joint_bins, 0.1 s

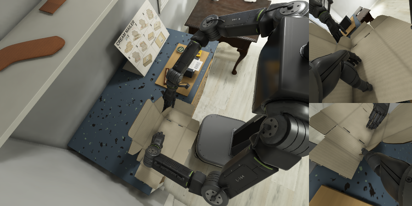R joints 61 21 -97 83 65 -53 -3, 454 -17 839, -11 -31 -94, 31 89 -33, 25, tips 46 87 63, 22 121 81, 4 129 86, -15 122 82, -33 104 71. L joints 18 40 -27 75 82 -70 -89, 452 265 814, 7 -1 -100, -4 100 -1, 70, tips 13 2 104, 18 -80 105, 4 -81 105, -10 -81 102, -23 -81 89. Torso joints 833. Base. Camera 313 391 1759, 25 -34 -91, -94 -31 -14

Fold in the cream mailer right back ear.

123 125 129 135 114 121 155 80 128 128 128 128 128 128 128 128 128 128 128 128 128 128 128 128 128 128 128 128 128 128 222 128 128 128 128 128 128 128 128 128 128 128 128 128 128 128 128 128 128 128
